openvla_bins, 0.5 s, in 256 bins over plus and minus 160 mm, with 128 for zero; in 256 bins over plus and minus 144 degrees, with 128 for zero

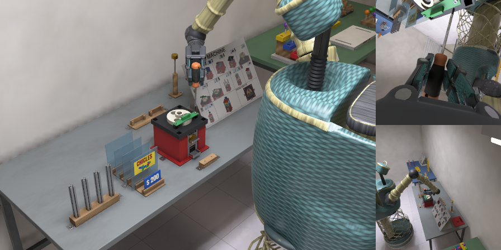R 31 -180 1847, 0 83 -56, 100 -1 -2, 32. Base. Camera 1191, 0 -83 -55

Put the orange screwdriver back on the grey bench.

126 117 122 128 128 128 51 128 128 128
